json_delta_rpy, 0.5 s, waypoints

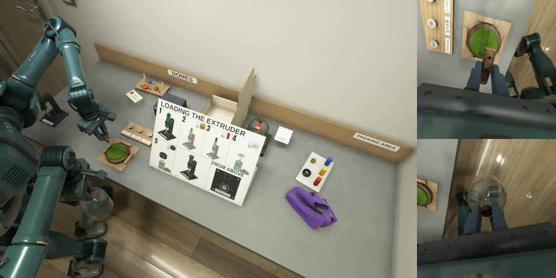R 336 -126 195, -1 0 -100, 0 -100 0, 20. L 335 146 146, 0 0 -100, -57 -82 0, 19. Base. Camera 658 -515 939, 9 59 -80, 99 -14 0

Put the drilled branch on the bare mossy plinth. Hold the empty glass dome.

{"right": {"position": {"x": -0.3, "y": -0.1, "z": 0.6}, "grip": 0.00}, "left": {"position": {"x": 8.3, "y": 0.0, "z": -26.3}, "grip": 0.00}, "base": {"forward": -0.1, "left": 0.1, "turn_left": 0.0}}
